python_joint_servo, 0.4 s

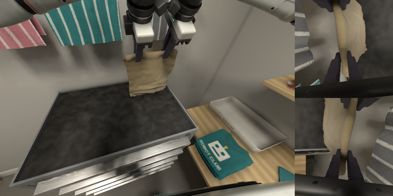R joints 116 35 -90 90 88 -84 -43, 592 -153 1202, 51 7 -85, 84 13 52, 17. L joints 116 0 -90 69 84 -93 -15, 576 -28 1201, 51 7 -86, -85 -13 -52, 17. Torso joints 402. Base. Head -8 45. Camera 151 -11 1373, 70 -10 -71, -14 -99 0
right.servo_j([2.017, 0.618, -1.567, 1.573, 1.534, -1.460, -0.749])
right.gripper.move(0.017)
left.servo_j([2.029, 0.008, -1.564, 1.196, 1.468, -1.617, -0.254])
left.gripper.move(0.017)
torso.move(0.402)
base.move(0.000, 0.000, 0.000)
head.move(-0.139, 0.787)

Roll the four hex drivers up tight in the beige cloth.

right.servo_j([2.004, 0.658, -1.597, 1.667, 1.583, -1.484, -0.702])
right.gripper.move(0.012)
left.servo_j([1.982, 0.032, -1.548, 1.295, 1.512, -1.642, -0.175])
left.gripper.move(0.012)
head.move(-0.139, 0.784)
